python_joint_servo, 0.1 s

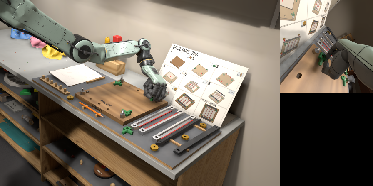R joints 9 49 43 -42 -98 73, 700 -245 806, -26 -5 -96, -2 -100 6, 1, tips 22 40 129, 25 66 130, 8 54 76, -13 52 67. Torso joints 577. Base. Camera -309 -936 1406, 72 55 -42, 64 -76 12
arm.servo_j([0.164, 0.849, 0.754, -0.740, -1.706, 1.280])
arm.gripper.move(0.001)
arm.move_thumb(0.022, 0.040, 0.129)
arm.move_index(0.025, 0.066, 0.130)
arm.move_middle(0.008, 0.054, 0.076)
arm.move_ring(-0.013, 0.052, 0.067)
torso.move(0.577)
base.move(0.000, 0.000, 0.000)

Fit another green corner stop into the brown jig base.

arm.servo_j([0.163, 0.847, 0.758, -0.742, -1.705, 1.278])
arm.gripper.move(0.000)
arm.move_thumb(0.023, 0.043, 0.128)
arm.move_index(0.025, 0.064, 0.129)
arm.move_middle(0.008, 0.054, 0.077)
arm.move_ring(-0.013, 0.052, 0.068)
